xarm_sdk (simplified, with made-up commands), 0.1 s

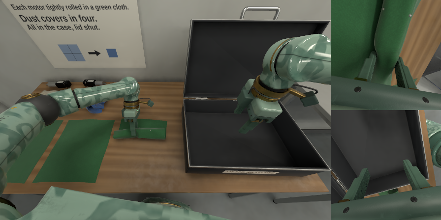R 400 -197 234, 1 0 -100, -100 0 -1, 66. L 412 202 34, -51 -8 -86, -85 -13 52, 36. Base. Head 8 52. Camera 141 11 569, 62 9 -78, 15 -99 0
right.set_servo_cartesian([399.6, -196.8, 233.6, -179.7, 0.3, -90.2])
right.set_gripper_position(508)
left.set_servo_cartesian([412.5, 201.9, 33.6, 149.0, -0.1, -81.0])
left.set_gripper_position(277)
base.move(0.0, 0.0, 0.0)
head.move(8.5, 51.5)

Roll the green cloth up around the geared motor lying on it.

right.set_servo_cartesian([399.4, -196.9, 233.6, -179.7, 0.3, -90.2])
left.set_servo_cartesian([416.2, 202.5, 32.9, 143.4, 0.0, -80.9])
left.set_gripper_position(249)
base.move(0.2, -0.2, 0.0)
head.move(8.3, 51.5)
